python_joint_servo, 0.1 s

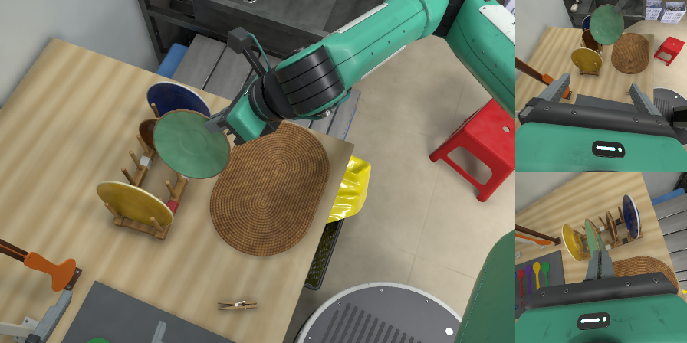R joints 67 46 -61 126 -130 84 73, 587 -149 227, 63 21 -75, 4 -97 -24, 4. L joints 50 55 -32 122 -86 70 -30, 537 174 290, 29 -73 -61, -96 -20 -22, 110. Torso joints 612. Camera 353 134 882, 19 -34 -92, -88 -48 0
right.servo_j([1.169, 0.805, -1.064, 2.199, -2.269, 1.463, 1.280])
right.gripper.move(0.004)
left.servo_j([0.880, 0.953, -0.560, 2.121, -1.493, 1.225, -0.516])
left.gripper.move(0.110)
torso.move(0.612)

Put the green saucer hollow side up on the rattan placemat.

right.servo_j([1.063, 0.936, -0.986, 2.253, -2.157, 1.309, 1.284])
right.gripper.move(0.000)
left.servo_j([0.880, 0.952, -0.561, 2.121, -1.494, 1.225, -0.516])
